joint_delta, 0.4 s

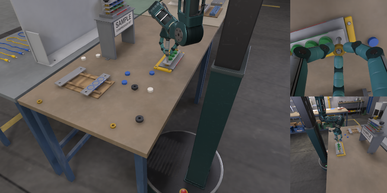R joints 38 -11 111 -41 -102 -90, 210 -192 899, 0 0 -100, 72 70 0, 19, tips 0 -17 152, 16 9 152, -15 9 152. Torso joints 828. Base. Camera -138 763 1442, 35 -68 -65, -89 -45 -2

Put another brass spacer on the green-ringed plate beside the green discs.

R500502403509573563499t500499500i501500500m499500500 B500500500
